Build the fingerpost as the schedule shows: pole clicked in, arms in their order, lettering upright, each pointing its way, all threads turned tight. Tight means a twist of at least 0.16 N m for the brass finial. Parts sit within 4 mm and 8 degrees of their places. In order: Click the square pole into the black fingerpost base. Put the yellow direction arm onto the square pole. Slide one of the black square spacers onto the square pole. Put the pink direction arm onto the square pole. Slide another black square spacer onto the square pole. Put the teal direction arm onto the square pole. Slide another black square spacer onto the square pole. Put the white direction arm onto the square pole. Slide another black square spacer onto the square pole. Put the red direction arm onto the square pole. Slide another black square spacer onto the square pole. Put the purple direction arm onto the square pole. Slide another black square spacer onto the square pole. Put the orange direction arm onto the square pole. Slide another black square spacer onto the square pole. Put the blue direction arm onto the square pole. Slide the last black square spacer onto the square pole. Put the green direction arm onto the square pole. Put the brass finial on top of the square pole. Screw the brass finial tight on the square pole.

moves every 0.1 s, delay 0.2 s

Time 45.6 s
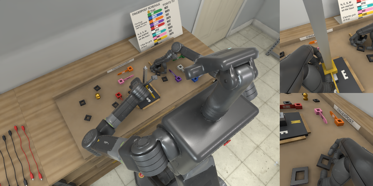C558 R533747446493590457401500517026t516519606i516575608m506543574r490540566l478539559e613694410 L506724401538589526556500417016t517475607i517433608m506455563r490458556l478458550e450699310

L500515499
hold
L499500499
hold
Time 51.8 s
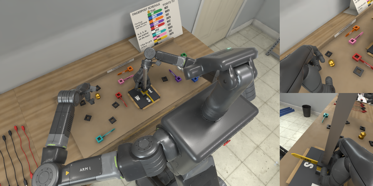C558 R507730402523589462416498445017t518524607i518568608m506545563r490543556l478542551e587692412 L437705375530595508525500403025t516481607i516426608m506456574r491460566l479461560e427663270

Rt501511496i502489496
Rt501512496
Rt501509497i502491497 L502500501
Rt500503499i500497499 L505506511501498499500
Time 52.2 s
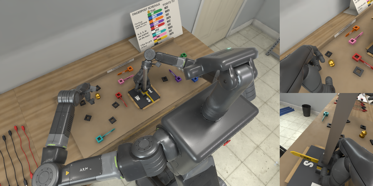C558 R507732402523590462416498445017t517524607i517568608m506545563r490543556l478542551e587692412 L437705375530595508525500403025t516481607i516426608m506456574r491460566l479461560e427663270

R501498499t500499500i499500500 L510513523501496498500
Rt500498500i499501500 L517521537501493497500
R500497501t500498500i500502500 L521527547501491496500
R496490507t500497500i500502500 L524531555502490496500
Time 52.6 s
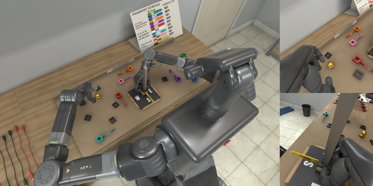C558 R507732402523590462416498445018t517524607i517568608m506545563r490543556l478542551e587692412 L439708380531595509527500404025t516481607i516426608m506456574r491460566l479461560e427665274

R494483515t499495500i499506500m500500502r500499501l500499501 L526533557502489496500e513527552
R500483528500502500500m500499506r500499502 L529534556502489496500
R512489537500505500500t499498500m500498507r500498506l501498505 L532533553503489497500
R533498539501508500500m500499507r500499504l501499504e527492509 L537533548503490497500
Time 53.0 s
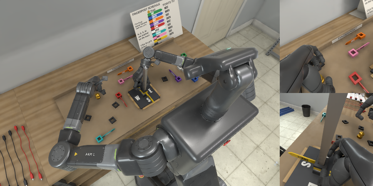C558 R505729404523590462416498445024t517520607i517571608m506545563r490543556l478542551e585691413 L448721401536592515540499408025t516481607i516426608m506456574r491460566l479461560e430676293

R550506534501509500500m500500505r501497505l501499506e546497506 L540532541502492497500
R560511530500510499500m500500504r501498503 L536526530502494498500
R560512529500510499500r500499503l501499504 L529519520502495499500
R555514527500509499500l500500502 L515510510
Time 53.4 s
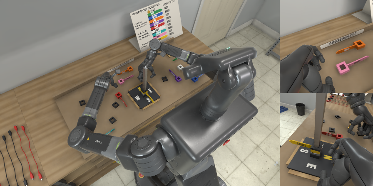C558 R516728419519590461412499453027t516518607i516575608m506543572r490540561l478540556e595687416 L461734421538590522551499414025t516481607i516426608m506456574r491460566l479461560e441687311

R548518524501509499500r500500502l500500501 L505503503
R533522516501507500500r500501501
R518523509500505500500r500501501
R507515503r500501501
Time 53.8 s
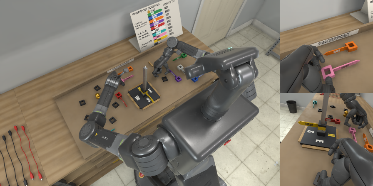C558 R539734431515590458406500466027t516518607i516575608m506543574r490539564l479539559e613688414 L469740427538589525555500416025t516481607i516426608m506456574r491460566l479461560e447692317

hold
R500499499
hold
hold
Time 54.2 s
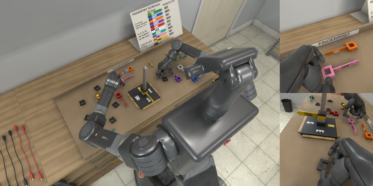C558 R543741433513590458405499470027t516518607i516575608m506543574r490540566l479539559e616689413 L469740427538589525555500416025t516481607i516426608m506456574r491460566l479461560e447692317

L500505499
L499510499
L500513498
L500511498
L500508499
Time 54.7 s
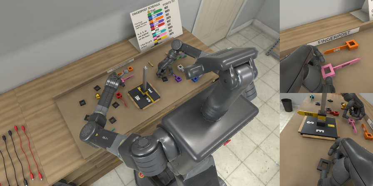C558 R544741433513590458405499470027t516518607i516575608m506543574r490540566l479539559e616689413 L469743427538589525555500416025t516481607i516426608m506456574r491460566l479461560e448693317

L500504500
hold
hold
hold
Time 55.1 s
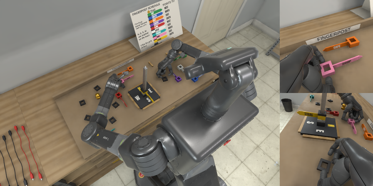C558 R544740433513590458405499470027t516518607i516575608m506543574r490540566l479539559e616689413 L469746427538589525555500416025t516481607i516426608m506456574r491460566l479461560e449694317

Lt501495500i501505500
L499500498
Li501505500
Li500505500
L500499499t500498499i500505500
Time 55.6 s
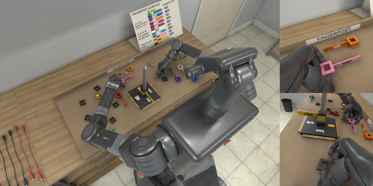C558 R544740433513590458405499470027t516518607i516575608m506543574r490540566l479539559e616689413 L469746427538589525555500416019t517477607i517430608m506456574r491460566l479461560e449694317

Lt500502500i500501500
Lt500497498i501503498m500500499r500500498l500499499
Lt500492497i501507496m500500497r500500497l500500497
Lt501489496i502510495l501500497
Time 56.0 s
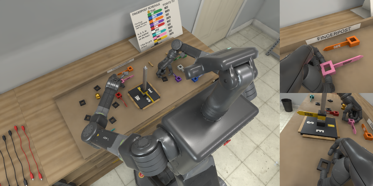C558 R544740433513590458405499470027t516518607i516575608m506543574r490540566l479539559e616689413 L469746427538589525555500416018t517477607i517432608m506456574r491460566l479461560e449694317

L500497499m500500497r500500497l501500497
L501486499t501489497i502512496m500500497r500500497l501499497
L501472498m500500497
L506458493t500489496m500500497r499500497l500500498e487486496
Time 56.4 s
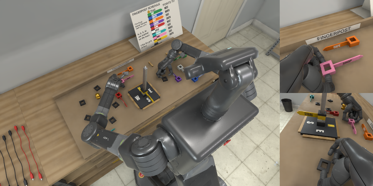C558 R544741433513590458405499470027t516518607i516575608m506543574r490540566l479539559e616689413 L469746427538589525555500416016t518475606i518433607m506456570r491460563l479461556e449694317

L512447487i502512495m500500497r499500497l500500498e484483494
L517442482500499500500e485483494
L519438480m500500497r500499497l500499498e486482497
L520438480
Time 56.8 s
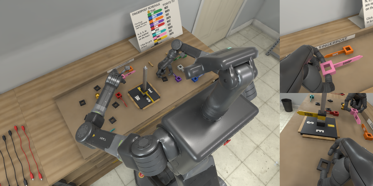C558 R544740433513590458405499470027t516518607i516575608m506543574r490540566l479539559e616689413 L472728424538589525555500417016t517475607i517433608m506456566r490460559l479460553e445690315

L520437480
L520437480m500499498r500499499l500499499
R500499499 L519437479
L520437479e493471514
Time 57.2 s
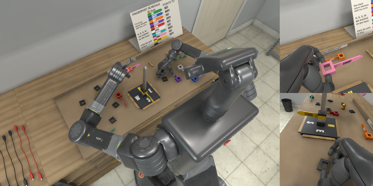C558 R544740433513590458405499470027t516518607i516575608m506543574r490540566l479539559e616689413 L481703416537589526556501417016t517475607i517433608m506456564r490459557l479459552e440683315

L522440478i502512494r500498499e495469516
L526447474499500500500
L530458470
L529478471
